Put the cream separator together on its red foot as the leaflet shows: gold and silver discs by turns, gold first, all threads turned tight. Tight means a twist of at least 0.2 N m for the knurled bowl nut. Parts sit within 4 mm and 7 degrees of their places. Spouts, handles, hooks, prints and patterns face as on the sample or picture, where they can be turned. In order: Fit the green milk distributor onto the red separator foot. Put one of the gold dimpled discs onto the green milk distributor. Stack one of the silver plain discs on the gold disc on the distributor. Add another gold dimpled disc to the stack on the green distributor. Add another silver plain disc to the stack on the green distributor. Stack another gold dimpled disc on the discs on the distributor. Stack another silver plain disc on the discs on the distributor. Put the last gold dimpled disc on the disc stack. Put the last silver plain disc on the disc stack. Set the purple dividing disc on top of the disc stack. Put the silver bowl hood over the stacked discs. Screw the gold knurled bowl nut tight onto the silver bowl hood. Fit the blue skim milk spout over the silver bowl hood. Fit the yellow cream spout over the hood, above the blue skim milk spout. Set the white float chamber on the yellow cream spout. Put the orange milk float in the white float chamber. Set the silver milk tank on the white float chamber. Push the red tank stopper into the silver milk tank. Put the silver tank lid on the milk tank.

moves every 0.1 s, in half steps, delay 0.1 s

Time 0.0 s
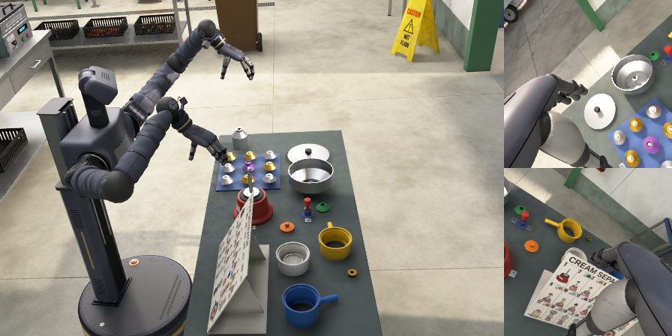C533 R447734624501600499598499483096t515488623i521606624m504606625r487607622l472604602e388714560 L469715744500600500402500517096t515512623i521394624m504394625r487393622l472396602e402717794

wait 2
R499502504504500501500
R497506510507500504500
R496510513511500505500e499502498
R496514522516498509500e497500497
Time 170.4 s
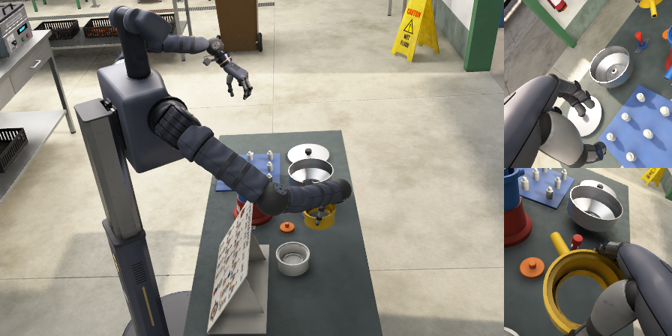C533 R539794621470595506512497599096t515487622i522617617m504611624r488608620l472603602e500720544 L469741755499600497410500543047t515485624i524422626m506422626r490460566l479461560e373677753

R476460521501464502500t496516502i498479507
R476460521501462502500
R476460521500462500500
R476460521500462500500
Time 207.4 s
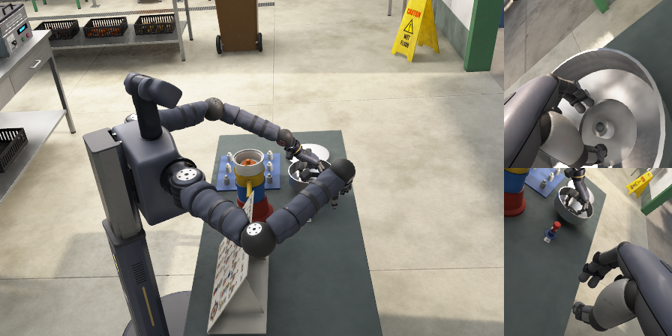C533 R548756584500600504509496599026t515526624i524567625m506568625r490540566l479539559e490728510 L540822709500600500400500503049t515485624i524421626m506422626r490460566l479461560e443740724

L498528501t500491500i500513500m500513500
L500514500t500490500i500513500m500513500
L500504500t500490500i500507500m500506500
L500500500i500504499
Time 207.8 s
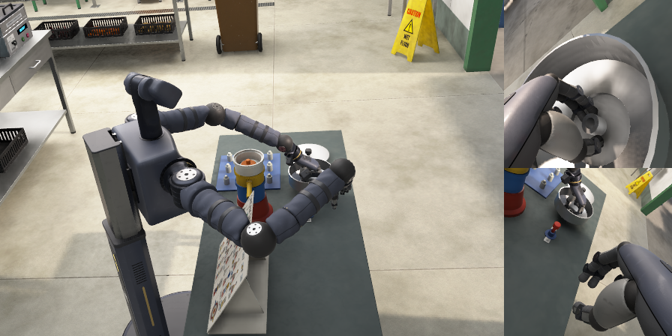C533 R548756584500600504509496599026t515526624i524567625m506568625r490540566l479539559e490728510 L540827709501600500400501502023t515474625i524436626m506438626r490460566l479461560e444745722

L498500501501500502500t501497498i499503498m500502498l500500499
Lt502490496i499508497m500507496r500500497l500500498
Lt502483494i498512496m500510495l501500497
Lr500500497
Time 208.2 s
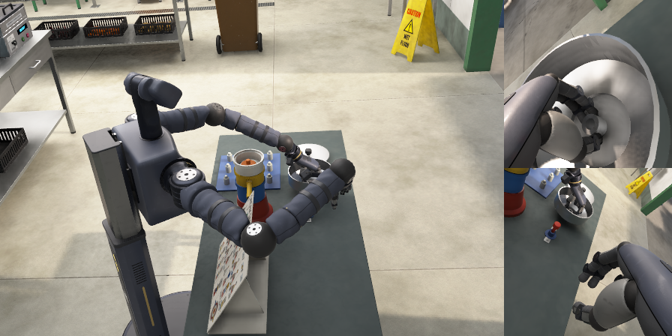C533 R548756584500600504509496599026t515526624i524567625m506568625r490540566l479539559e490728510 L540828709500600500400500502018t515472624i524437625m506440624r490460564l479461558e444745722

Lt502481494i498511497m500508497r500500497l501499497
Lr500500497
L500494500r500500497l500500498
L500472500r500500497l500500498
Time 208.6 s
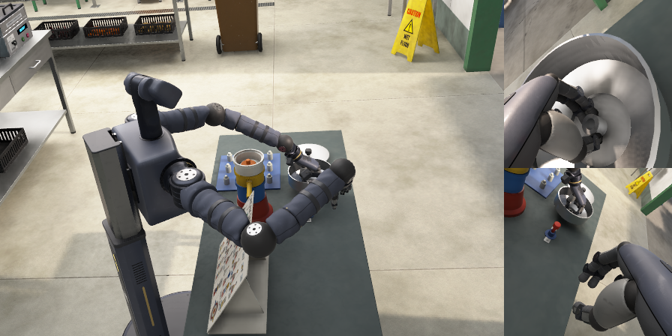C533 R548756584500600504509496599026t515526624i524567625m506568625r490540566l479539559e490728510 L540827709500600500400500502018t515472624i523438625m506440624r490460561l479460555e444745722

L500442500500502500500
L502414499499508498500i499512496r500499497l500499498e488452524
L498398497500516500500e488444524
L488392494500520500500e477440530
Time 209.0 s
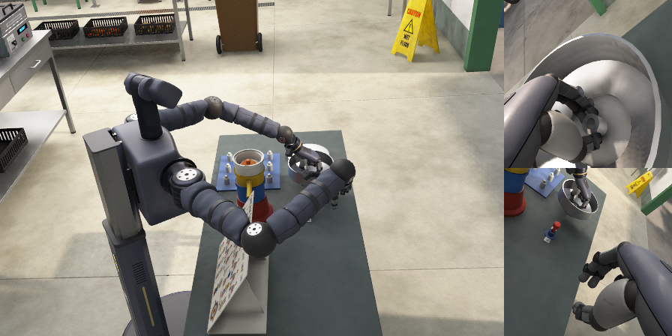C533 R548756584500600504509496599026t515526624i524567625m506568625r490540566l479539559e490728510 L540815709500600500400500506018t515471624i524438625m506440625r490459558l479460553e443739725

L478394487500520500500r500499499l500499499
L467400480500520500500
L461402475498520501500
L455404471498520501500r499499499l500499499e465452527
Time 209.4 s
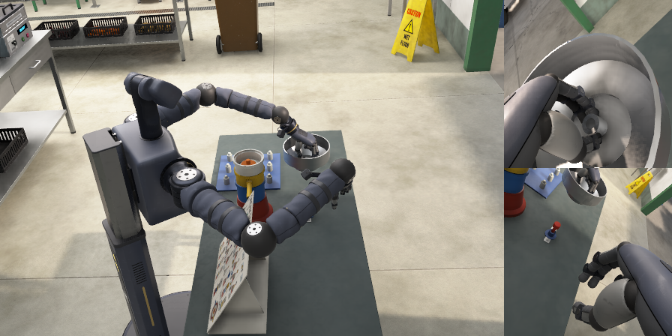C533 R548756584500600504509496599026t515526624i524567625m506568625r490540566l479539559e490728510 L533790705500600500403500523017t515471624i525438625m506440625r490458557l478459552e435725734

L454406470500522500500e463450523
L451408469500522500500e463454521
L450408468498520501500e463458518
L449408469498520501500e468462514
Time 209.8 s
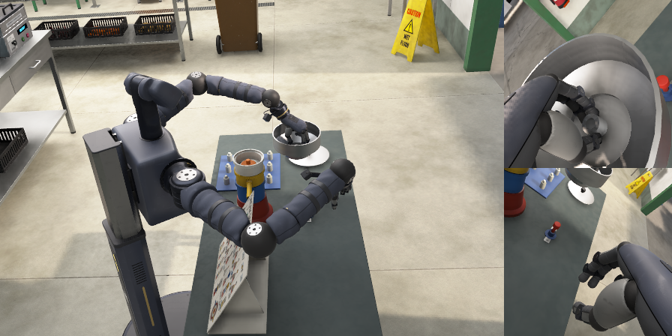C533 R548756584500600504510496599026t515526624i524567625m506568625r490540566l479539559e490728510 L525773699501600501407501536017t515471624i525438625m506440625r490458556l478458551e429717737

L449410469498520501500e468462511
L443416465500520503500
L437424460500520503500
L428442452500520500500
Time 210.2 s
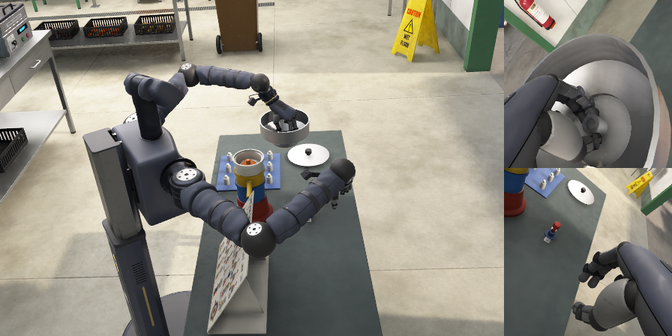C533 R548756584500600504509496599026t515526624i524567625m506568625r490540566l479539559e490728510 L513755692500600500413500550017t514471624i525438625m506440625r490458556l478458551e422709740

L420462448500520500500
L413484445498522501500e462492516
L410502445498522501500e464494515
L413516445498520501500e467496513
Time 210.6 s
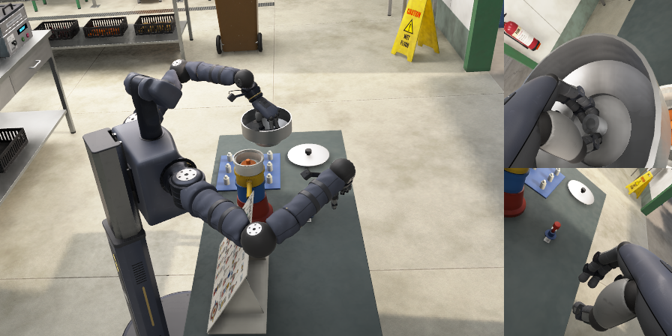C533 R548756584500600504509496599026t515526624i524567625m506568625r490540566l479539559e490728510 L495748681501600501422500563017t514471624i525438625m506440625r490458556l478458551e414705743

L418522449498518501500
L436526458500514503500t504481494i497512496r500499500
L455526471498510501500
L476518485
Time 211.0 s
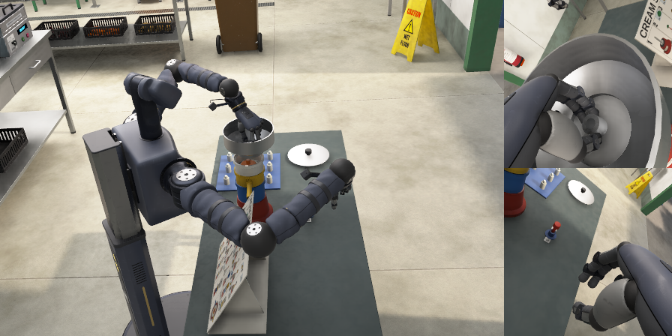C533 R548756584500600504509496599026t515526624i524567625m506568625r490540566l479539559e490728510 L480753671501600501430500572017t515471624i524438625m506440625r490457556l478458551e408706746

hold
hold
hold
L506504498506500508500
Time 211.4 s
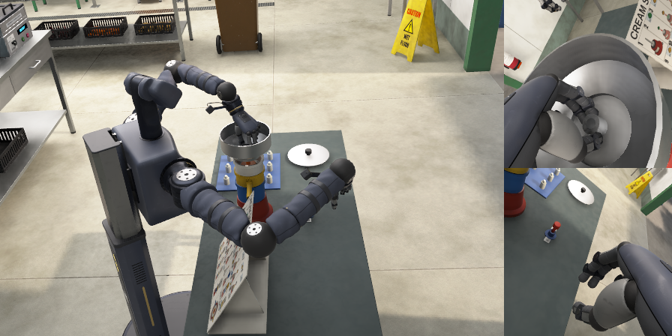C533 R548756584500600504509496599026t515526624i524567625m506568625r490540566l479539559e490728510 L478755670500600500431501572018t516472624i524438625m506440625r490457556l478458551e407707746

L508510497511500514500
L505512496508500511500
L503512498
L502510499
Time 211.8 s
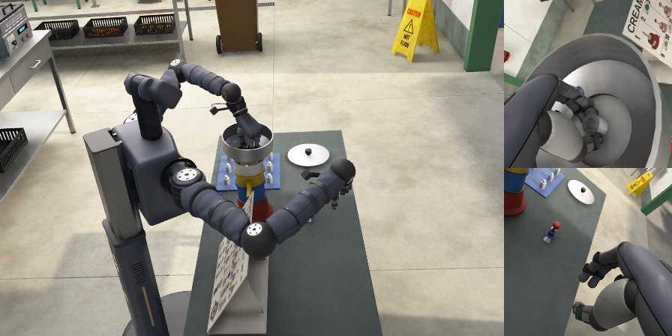C533 R548756584500600504509496599026t515526624i524567625m506568625r490540566l479539559e490728510 L479758669493600505431492572018t516472624i524438625m506440625r490457556l478458551e412706744

L502506496
L500504497498500497500
L498504501492500493500
L495506506490500490500
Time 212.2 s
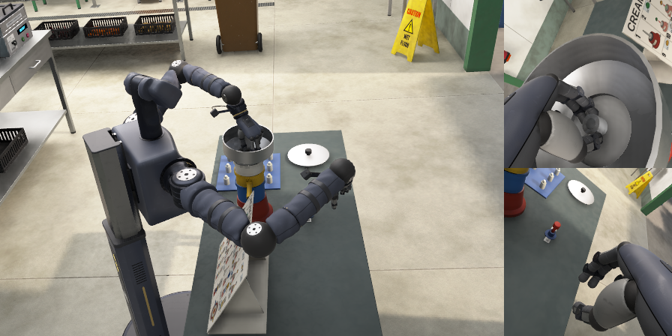C533 R548756584500600504509496599026t515526624i524567625m506568625r490540566l479539559e490728510 L479759669496600503431495572018t516472624i524438625m506441625r490457556l478458551e412707745

R498500501 L494504509490500490500
L495502506
hold
hold
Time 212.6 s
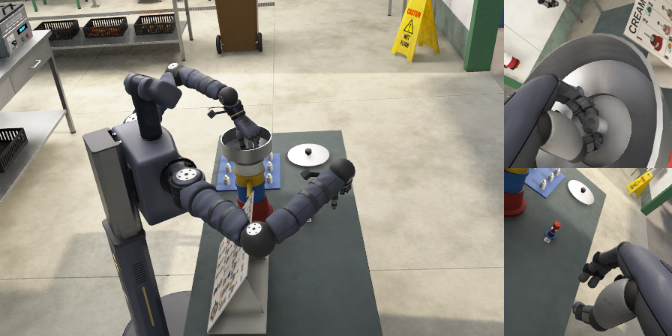C533 R548756584500600504509496599026t515526624i524567625m506568625r490540566l479539559e490728510 L478760670500600498431502572018t516472624i524438625m506441625r490457556l478458551e408710747

hold
L500500500t501486496i498509497m499505498
L500500500500498500500t500495499i499503499m500502499
L500498500t500501500i500499500m500499500
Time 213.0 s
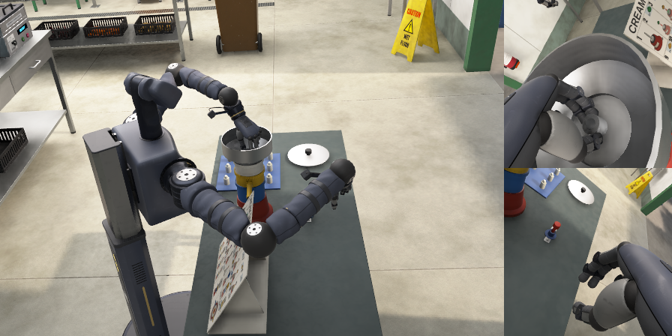C533 R548756584500600504509496599026t515526624i524567625m506568625r490540566l479539559e490728510 L479760670500600498431501572018t515472624i524438625m506440625r490457556l478458551e408710747

L500494500500502500500t500502500i500498500m501498500
L500466500t501503500i500497500m500497500e496484498
L498432501t500504500i500496500m500496500e492468493
L497408500t500507500i500491500m500489500r500502503l500502503e493460490
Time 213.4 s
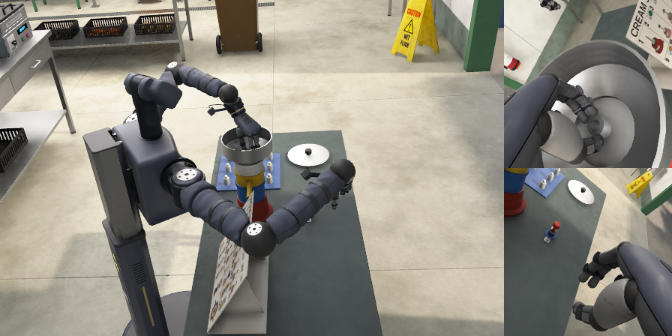C533 R548756584500600504509496599026t515526624i524567625m506568625r490540566l479539559e490728510 L479755670500600498431502573024t515475624i524435626m507437625r490457556l478458551e408709747

L499400498t500505500r500502506l500501503e496460488
L500402500r500501504l501502506e498462487
L500416500r500500502l501501503e500468487
L500450500r500500502
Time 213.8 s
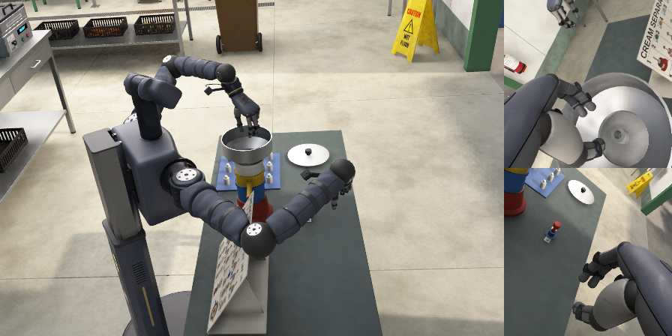C533 R548756584500600504510496599026t515526624i524567625m506568625r490540566l479539559e490728510 L479733670500600498431502573038t515480624i524426626m507427625r490459561l478460556e406699744

L500482500l500500502
Lr500500502
Lr500500502
Lr500500502l500500502
Lr500500502
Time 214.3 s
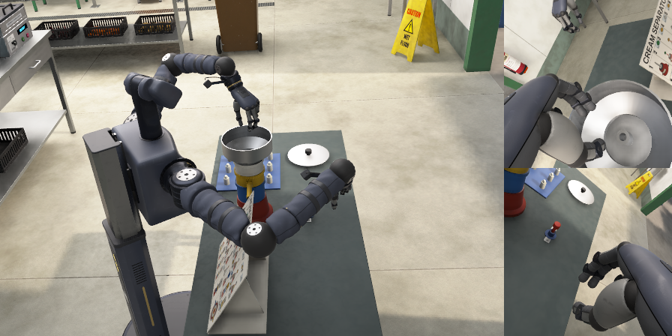C533 R548756584500600504509496599026t515526624i524567625m506568625r490540566l479539559e490728510 L479731670500600498431501573039t515481624i524426626m507427625r490459564l478460558e407698743

Ll501500501 B500500497
Lr500501501 B500500487
Lr500501501 B500500472
R499500496 L500500497 B500500457
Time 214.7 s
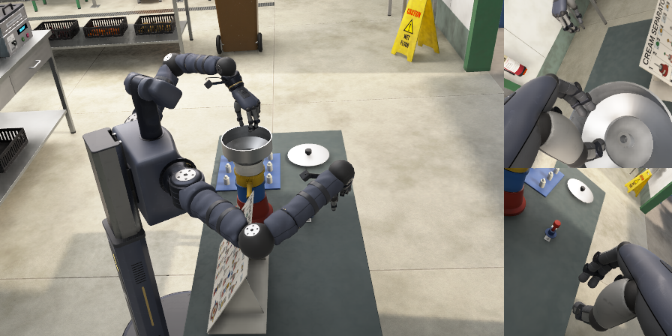C533 R547756578500600503513497599026t515526624i524567625m506568625r490540566l479539559e486728506 L481731667500600498434502575039t515481624i524426626m507427625r490460566l479460559e412698743

Ll500501500 B500500446
R499500496500502500500 B500500436
L500498497 B500500430
R499498499 B500500426
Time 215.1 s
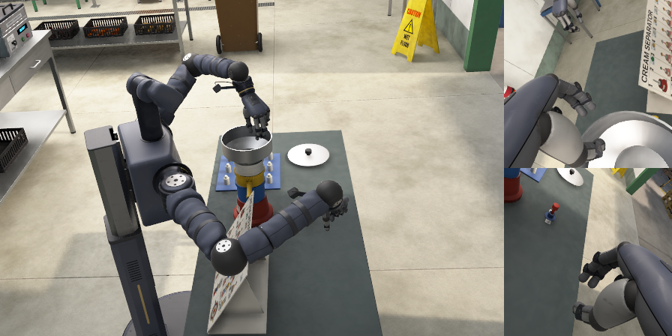C533 R539756554500600503529497596026t515526624i524567625m506568625r490540566l479539559e471728495 L488731653500600498447501585039t515481624i524426626m507427625r490460566l479461559e428698739

B500500426
L500500500 B500500428
R500500500 B500500433
B500500441
